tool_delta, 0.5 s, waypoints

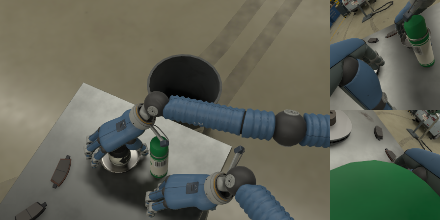R -139 1618 747, 0 100 0, -98 0 -21, 154, tips 25 -15 195, 38 168 195, 7 169 195, -23 169 190. L 79 1488 531, 0 100 0, 99 0 -12, 154, tips 26 17 196, 37 -167 199, 7 -168 200, -22 -169 194. Camera 2553, 1 86 50, 100 -2 0

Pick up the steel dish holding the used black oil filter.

R500500500499500500476t502511502i499474504m500481504r501473504 L500500500
